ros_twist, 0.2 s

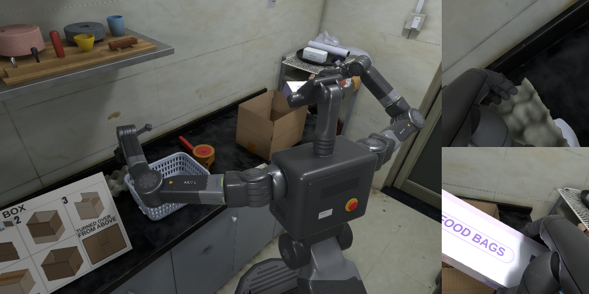R 519 -350 327, 18 32 -93, 98 -8 16, 69, tips 14 8 125, 20 92 127, 4 91 126, -12 90 122, -28 103 103. L 592 538 86, -12 -14 -98, -93 -35 16, 76, tips 15 -1 124, 21 -92 126, 4 -93 125, -13 -92 122, -27 -92 108. Base. Camera -493 573 934, 74 -31 -60, -38 -92 2

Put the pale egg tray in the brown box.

right_twist: {linear: {x: -0.002, y: 0.000, z: 0.001}, angular: {x: 0.00, y: 0.00, z: 0.00}}
right_gripper: {position: 0.054}
right_thumb: {thumb_x: 0.006, thumb_y: 0.000, thumb_z: 0.000}
right_index: {index_x: 0.000, index_y: 0.000, index_z: 0.000}
right_middle: {middle_x: 0.000, middle_y: 0.000, middle_z: 0.000}
right_ring: {ring_x: 0.000, ring_y: 0.000, ring_z: 0.000}
right_little: {little_x: 0.000, little_y: 0.000, little_z: 0.000}
left_twist: {linear: {x: -0.071, y: 0.153, z: -0.044}, angular: {x: 0.00, y: 0.00, z: 0.09}}
left_gripper: {position: 0.076}
left_thumb: {thumb_x: 0.000, thumb_y: 0.000, thumb_z: 0.000}
left_index: {index_x: 0.000, index_y: 0.000, index_z: 0.000}
left_middle: {middle_x: 0.000, middle_y: 0.000, middle_z: 0.000}
left_ring: {ring_x: 0.000, ring_y: 0.000, ring_z: 0.000}
left_little: {little_x: 0.000, little_y: 0.000, little_z: 0.000}
cmd_vel: {linear: {x: 0.000, y: 0.000}, angular: {z: 0.00}}
